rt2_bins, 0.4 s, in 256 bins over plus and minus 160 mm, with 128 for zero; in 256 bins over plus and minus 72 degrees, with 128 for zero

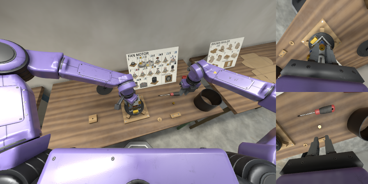R 460 -299 171, 0 -1 -100, 8 -100 1, 23. L 379 53 169, 0 -1 -100, 62 79 -1, 23. Base. Head 0 57. Camera 120 0 714, 54 0 -84, 0 -100 0

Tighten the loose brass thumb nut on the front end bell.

0 129 129 114 128 128 146 158 128 128 138 128 128 154 193 128 128 128 128 128
